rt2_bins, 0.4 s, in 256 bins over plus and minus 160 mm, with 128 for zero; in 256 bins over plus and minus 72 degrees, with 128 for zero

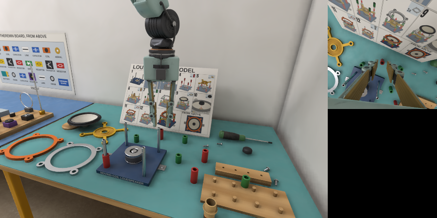R 701 -370 86, 0 0 -100, 26 -97 0, 36. Camera 95 -565 375, 89 27 -36, 30 -95 2

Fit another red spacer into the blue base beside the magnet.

0 128 128 104 128 128 128 202
